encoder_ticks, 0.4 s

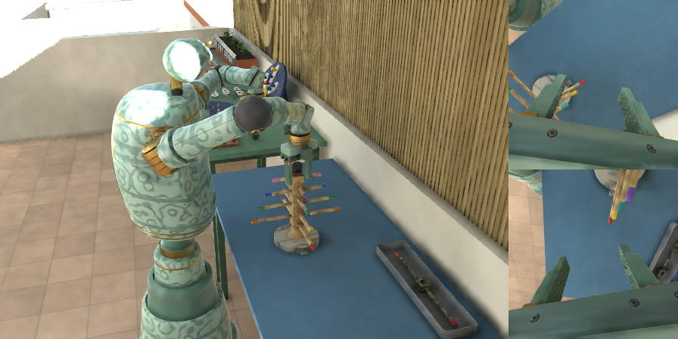R joints 129 23 -120 105 141 -83 144, 437 -101 355, -1 -2 -100, 78 62 -2, 67. L joints 93 83 -73 142 144 -123 74, 287 317 353, 0 0 -100, 49 87 0, 70. Torso joints 364. Base. Camera 376 -1483 1058, -5 90 -44, 100 4 -3
3514,2314,679,3240,3654,1101,3684,67,3106,2994,1223,3668,3691,646,2888,70,364,0,0,2048

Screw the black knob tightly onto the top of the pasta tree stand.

3538,2476,633,3304,3622,1062,3612,70,3106,2995,1223,3667,3690,646,2887,70,364,0,0,2048
